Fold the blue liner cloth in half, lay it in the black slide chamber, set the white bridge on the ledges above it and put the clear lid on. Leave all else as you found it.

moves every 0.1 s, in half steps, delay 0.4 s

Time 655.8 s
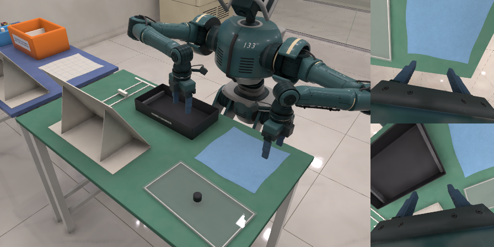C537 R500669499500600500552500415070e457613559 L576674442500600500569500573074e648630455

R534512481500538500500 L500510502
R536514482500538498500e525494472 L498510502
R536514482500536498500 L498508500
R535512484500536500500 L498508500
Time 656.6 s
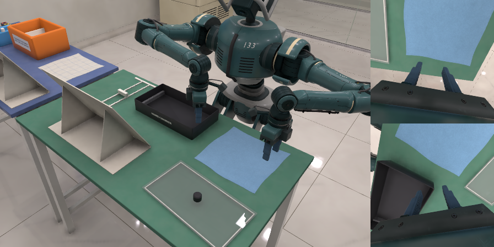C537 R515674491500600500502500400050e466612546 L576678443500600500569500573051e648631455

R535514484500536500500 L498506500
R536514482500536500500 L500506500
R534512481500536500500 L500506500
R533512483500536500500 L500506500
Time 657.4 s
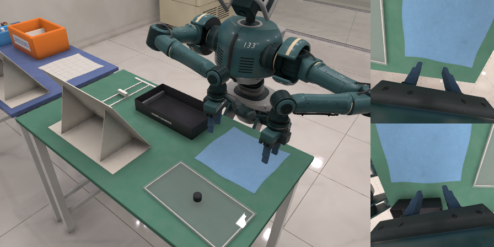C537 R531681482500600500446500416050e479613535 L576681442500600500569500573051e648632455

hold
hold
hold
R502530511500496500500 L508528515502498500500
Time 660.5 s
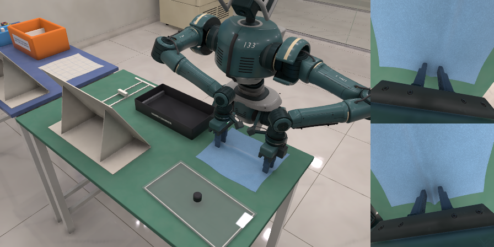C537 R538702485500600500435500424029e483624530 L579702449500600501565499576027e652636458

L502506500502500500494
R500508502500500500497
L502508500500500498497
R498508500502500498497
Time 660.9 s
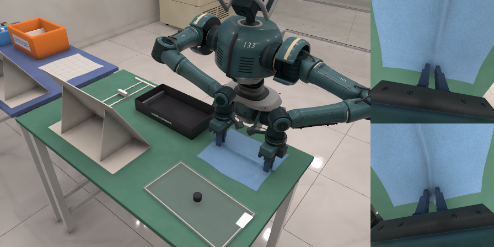C537 R538702485500600500435500424015e483624530 L579702449501600500565499576014e652636457

hold
hold
R502488502 L504490503500500500497
R503468505 L505468505
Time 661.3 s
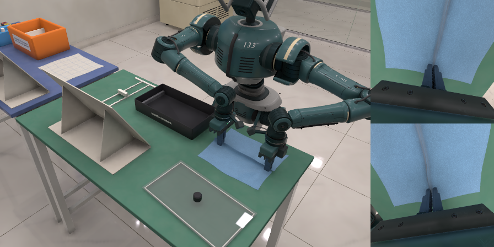C537 R538702485500600499435500424004e483623530 L579702450500600501564499576003e652636458

R507446507 L507446505
R508434512500500502500 L509434510
R510428514 L512428512498500500500
R512424514 L514424513
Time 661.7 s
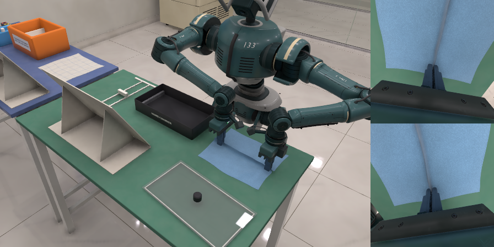C537 R538701485501600501436501424002e483623530 L579701450501600501564499576003e652636458

R511422516 L514424515
R511424518 L514426515
R511430516 L514432515
R512440514 L514440513
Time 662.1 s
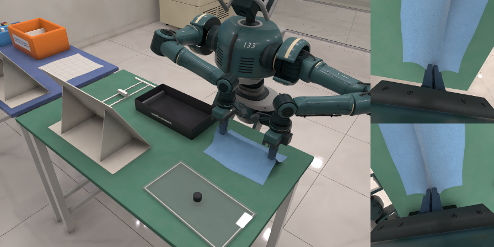C537 R540688487500600500435500424002e482616532 L581688452500600500564500576003e655633460

R510452512 L510452510
R507468509 L507466507
R498498500 L500498498
R491528492 L494530489
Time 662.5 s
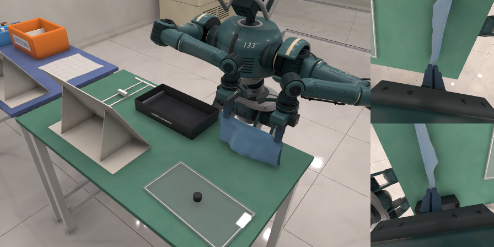C537 R542673490500600500436500424002e482607534 L584673455500600500565500576003e657631461

R485552483500500500500 L485552481
R478564474 L478562476
R473568467 L471568467
R468570460 L466568460
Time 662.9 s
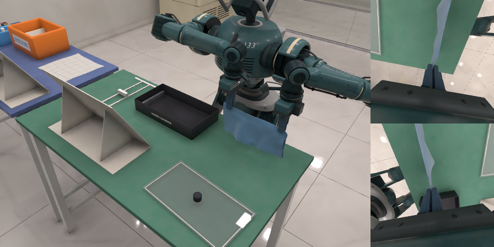C537 R544664492500600500436500424002e483604535 L585665457500600500565500576003e657630461

R463568455 L463566455
R461564453 L459564453e464510476
R458560448 L456560450e456506472
R456554446e508536489 L454554448e452512474
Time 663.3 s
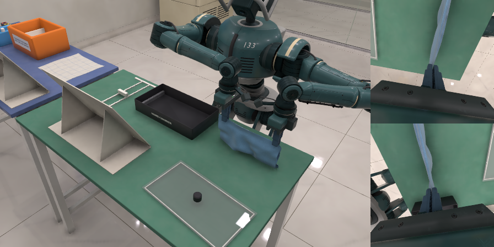C537 R540677487500600500435500424002e482611533 L581677452500600500564499576003e654632459

R455540444 L453540443
R453526443 L452528445
R460518451 L457518452
R468510462 L468510462
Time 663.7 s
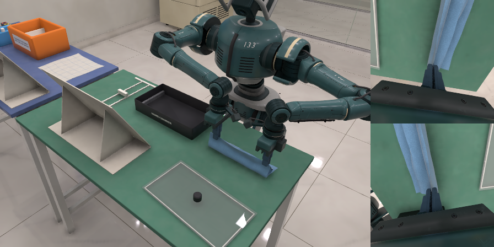C537 R531690477500600500435501424002e482620531 L573691442501600501564499576003e645634454

R483504479 L483502479
R495500493 L493500493
hold
hold
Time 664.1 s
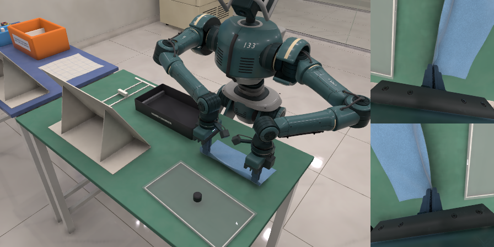C537 R522697467500600501435501424002e485626529 L564697431501600500564499577003e634637449

hold
R508466512 L510468512
R518432523 L521432522
R525410531 L528408529
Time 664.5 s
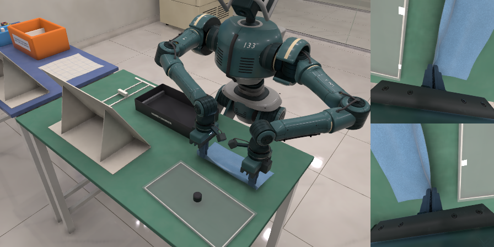C537 R519698463500600500436500423002e486627528 L561698427500600500564500576003e632638448

R527404533 L527404531
R527400533 L527402531
R525402535 L529400533
R522402540 L526400539e513466508
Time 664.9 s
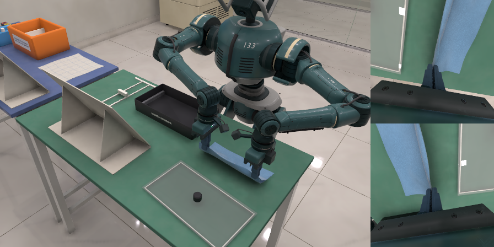C537 R522688466500600500436500424002e484623529 L563688431500600500565500576003e634636449

R516406547e493442527 L518406548500500498500
R501420563 L501420563
R482438580 L485438579
R464464591 L467464590
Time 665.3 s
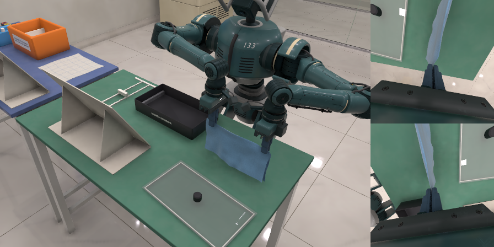C537 R527669472500600499435500424002e483610533 L568669437499600500565501576003e640630451

R452484593 L453484596
R445498594 L449498597
R441504596 L445506596
R441506596 L443508596
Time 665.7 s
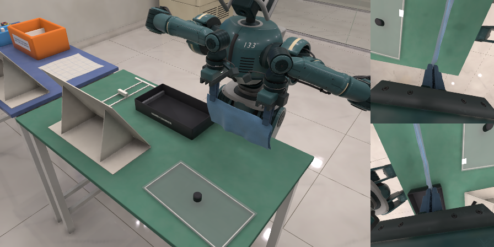C537 R527650488500600499436499424002e477599542 L568650453500600500565501576003e638623451

R441508596e447508595 L443508596
R441508596 L445508596
R441506596 L445508598e397468507
R441506596 L443508596e393464518
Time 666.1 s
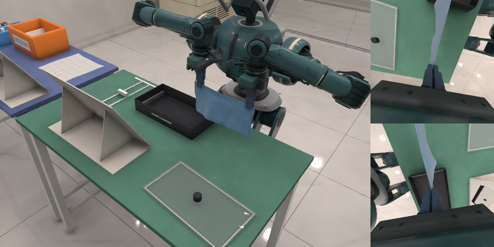C537 R515649509500600499436499424002e463599559 L557650473500600500565500576003e624618447

R442506594 L445508596
R442506594 L445508596
R442506594 L445508594
R447504588 L448508589
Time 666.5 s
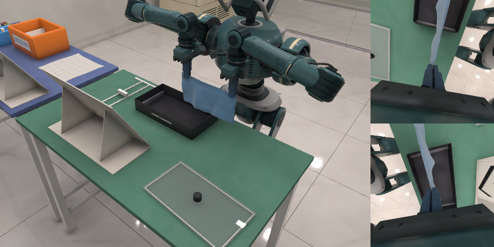C537 R505651527501600499435500424002e452602581 L546651492500600500565500576003e603612447

R452504579 L456508580
R461504562502502502500 L465506565
R468504547 L471506550
R482502525 L483504526
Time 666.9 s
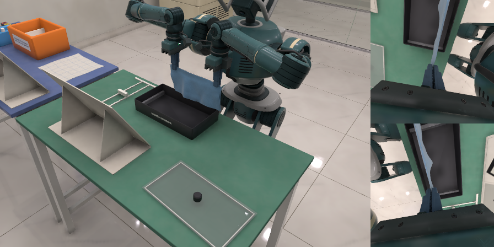C537 R491652550501600499436500424002e448611607 L532652515500600500565500576003e579606455

R492500509
hold
hold
L502502500
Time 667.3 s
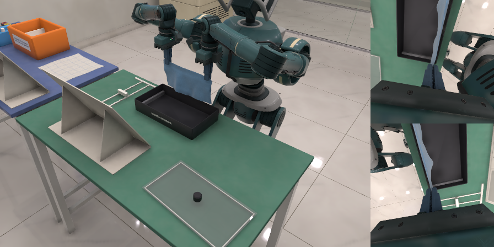C537 R484653562501600499435500424002e451620627 L525653527500600500565500576003e565604464

hold
hold
hold
hold
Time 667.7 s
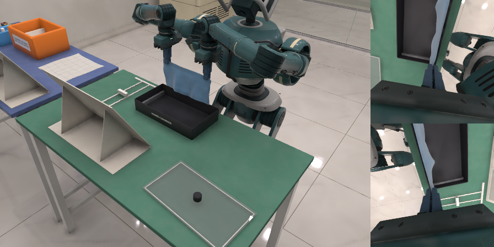C537 R484653564500600500435500424002e452621628 L525653528500600500565500576003e564604465

hold
R495530495 L498534498500502498500
R491556494 L495560495
R492542497 L496546497
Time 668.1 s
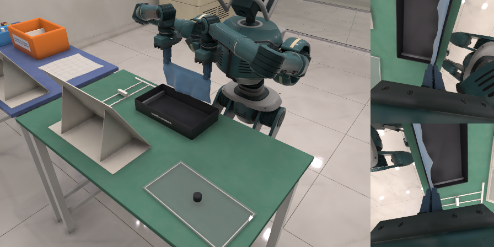C537 R484653564500600500435500424002e452621628 L525653528500600500565500576003e564604465

R496514497
hold
hold
L500502498
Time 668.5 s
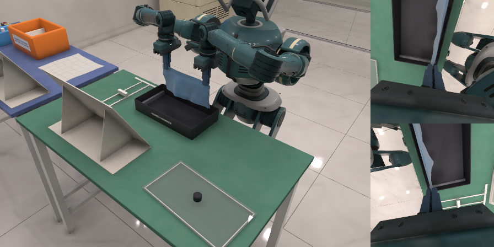C537 R483661563501600500435500424002e452623629 L524661528500600500565500576003e563607464

hold
R498498498e500500498 Le504500503
Re501506496 Le506506503
R496496497e499514492 L500500498e504514503
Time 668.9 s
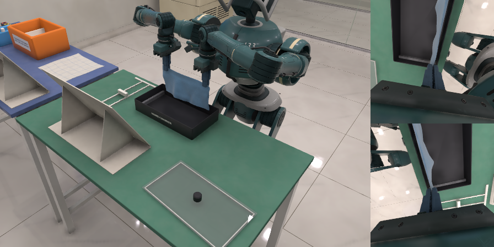C537 R483661563500600500435500424002e452624630 L524661528500600500565500576003e562608464

Re498518489 Le504516503
Re498520488 Le505518505
Re498522488 Le505520505
Re498522486 Le505522507
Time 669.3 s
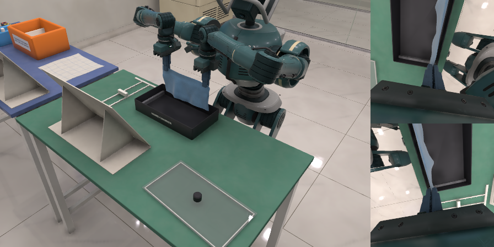C537 R483661563500600500435500424002e452624630 L524661528500600500565500576003e563608465

R498498498e498522488 Le503522507
Re498520488 L500502498e503520507
Re498514488 Le503516507
Re498512489 Le501512504
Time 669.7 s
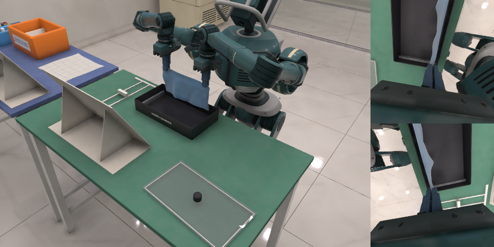C537 R483661563500600499435500424002e452629628 L524661528500600501565500576003e564612465

R498500498e499508492 Le501508504
L502502500
hold
hold
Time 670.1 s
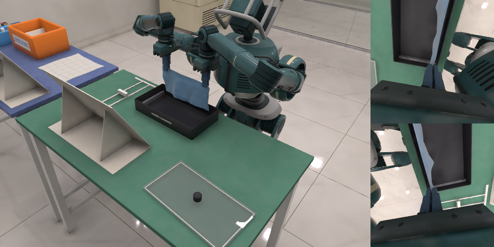C537 R483661563500600499435500424002e452634626 L524661528500600501565500576003e565617467

hold
R495530495 L499534496
R491560490 L493564491
R481570481 L485572481
R473564469 L477566470
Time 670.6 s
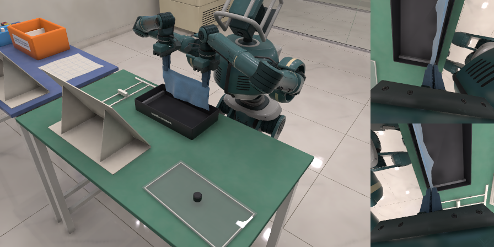C537 R483661563500600499435500424002e452635625 L524661528500600501566500576003e565618467

R470558462 L472562463
R466558460 L468560460
R466558460 L468560460
R467558458 L468560462
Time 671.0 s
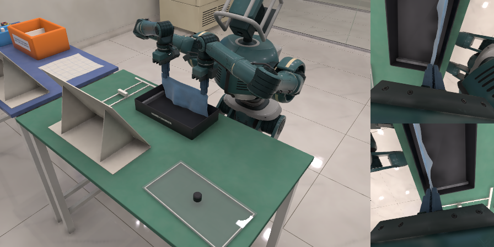C537 R481672561501600500435500424002e451639627 L522671526500600500565500576003e564623465

R465556456 L466558460
R463552455e491502472 L465554457
R463540455e491500470 L464542459
R466526460 L468528462
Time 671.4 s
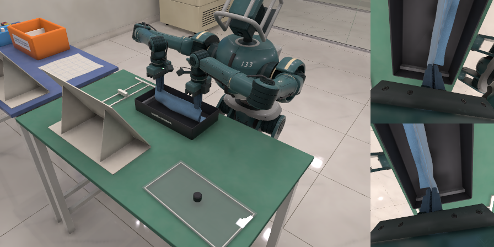C537 R474684554501600500435501424002e449643623 L515684518500600500565499576003e564631462

R480514474 L482516477
L494508489
R497500495
hold
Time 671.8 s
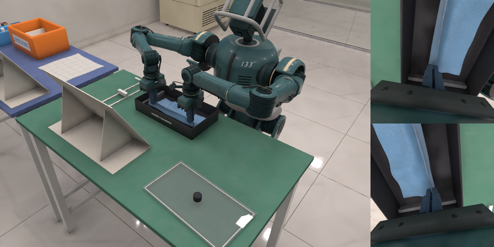C537 R468694546501600500435501424002e447644617 L509694510501600500565499576003e563638460

R498500498500500500524 L500500500500500500523
R500498500 L500498500
R500496500 L500496500
R500494498 L500494500
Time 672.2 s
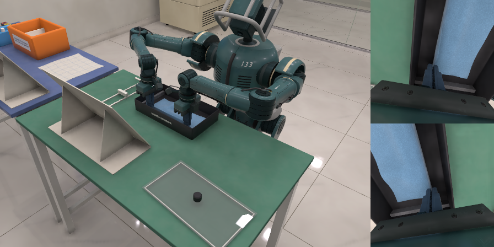C537 R464697542500600500435500424002e447645615 L505697506500600500565500576003e563639460

R500490498 L500490500
R500480500 L500482500
R502468502 L500470502
R509448510 L507448509
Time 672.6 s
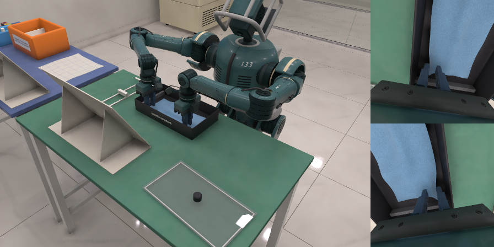C537 R464696542500600500435500424026e447645615 L506696506500600500565500576022e563639460

R515430517 L515430519
R517426521 L519426521
R515434519 L517434519
R510460512 L510460510
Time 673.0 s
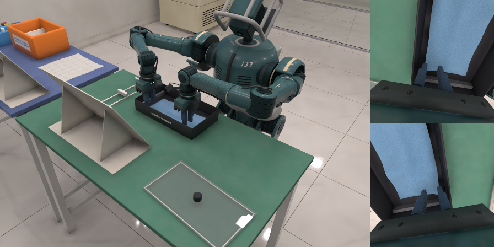C537 R464692542500600500435500424026e447643615 L506692506500600500565500576026e564637460

L504488503
R500500500
hold
hold
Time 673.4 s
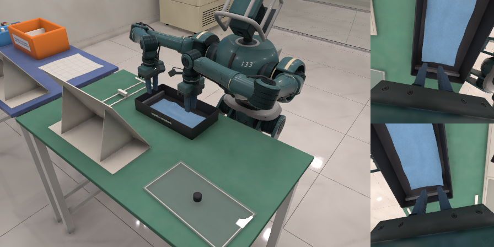C537 R467677546500600500435500424026e448639616 L509677510500600500565500576026e565629462

R489502506500500500524 L499502469500486500534
R477504514 L500502437500472500500
R470506519 L504504419500464500500
R466506523 L504504416500462500500
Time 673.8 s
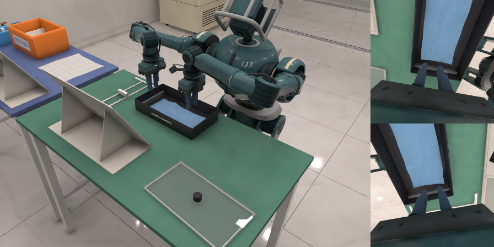C537 R468675546500600500435500424026e448639616 L509675511500600500565500576026e565628462

R463506524 L502504415500464500500
R463506526 L502504415498464500500
R463506524 L502506415498462500500
R463506524 L502504417500462500500
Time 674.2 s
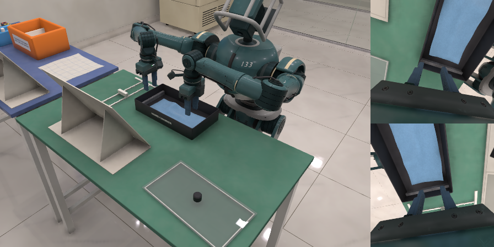C537 R465676548500600500435500424039e449640620 L510676502500600500555499584043e571629458

R463506524 L502504415500464500500
R463506524 L502504415498464502500
R463506524 L502504415498462502500
R465506525 L502504417500462500500
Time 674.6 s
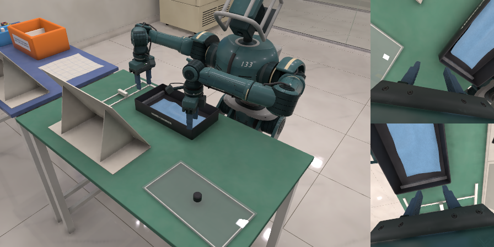C537 R456677554500600500435500424050e450643626 L510677481500600500525500597060e578631453

R463506524 L502504417500464500500
R463506524 L502504417498464500500
R463506524 L502504415498464500500
R463506524 L502504415500464500500
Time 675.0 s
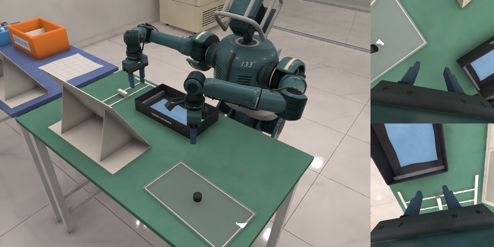C537 R448678560500600500435500424050e453646631 L511678462500600500497500600060e584633451

R463506524 L502504415500462500500
R465506525 L502504417498462500500
R470506521 L502504417498464502500
R473506518 L502504417498466502500
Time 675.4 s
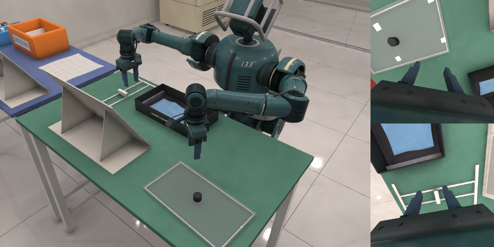C537 R441680565500600500435500424050e455648635 L512679447500600500473500596060e585634450

R475504516 L501504425498468500500
R479504515 L500504439498474500500
R488502508 L499502467498486500500
L500500490
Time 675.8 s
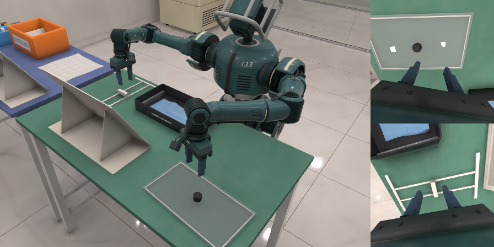C537 R433681571501600500435500424050e456649638 L512680426500600501444500583060e581635451

hold
L500500500500500502500
hold
hold
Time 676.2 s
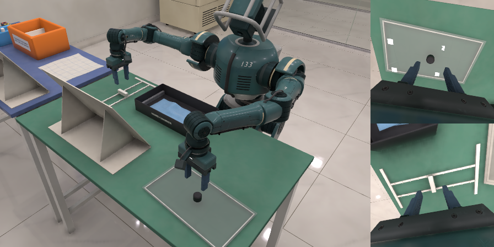C537 R429682574501600500435500424050e457649639 L513681413501600500430500571060e574637454

hold
R498528502
R495556505
R495568507
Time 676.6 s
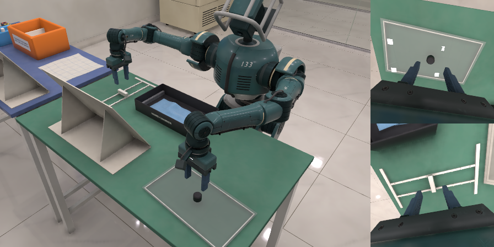C537 R429682574500600500435500424050e457649639 L513681413500600500429500571060e575637454

R497566504
R500554500
R500540500
R500522500
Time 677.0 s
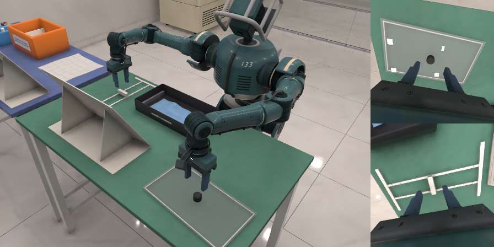C537 R428688574500600500435500424050e458650640 L513681413500600500429500571060e575637454

hold
hold
R500498500500500500460
R500500500500500500460
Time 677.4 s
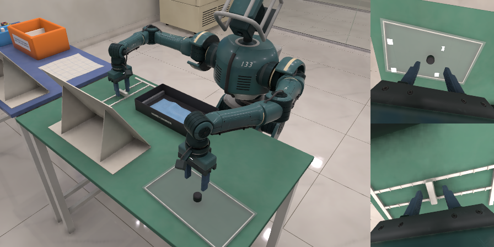C537 R428700574500600500435500424050e459652642 L513681413500600500429500571060e575637454

R500500500500500500460
R500500500500500500463
hold
hold
